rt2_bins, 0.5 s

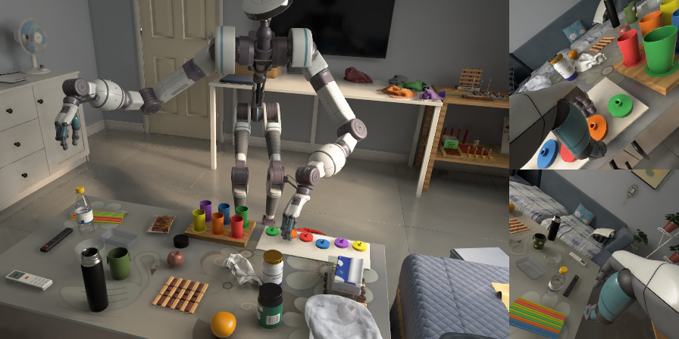R 520 -852 354, 7 -1 -100, 96 -25 7, 27, tips 21 25 153, 22 90 154, 9 54 93. L 716 99 30, 0 -1 -100, -88 47 -1, 66, tips 22 -15 153, 30 -101 155, 6 -101 155. Camera 2145 -167 967, -91 7 -41, 6 100 3

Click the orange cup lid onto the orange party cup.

0 128 128 128 128 128 128 198 128 128 128 128 128 128 128 128 128 128 128 128 128 128 128 148 128 122 128 128 135 128 128 135 128
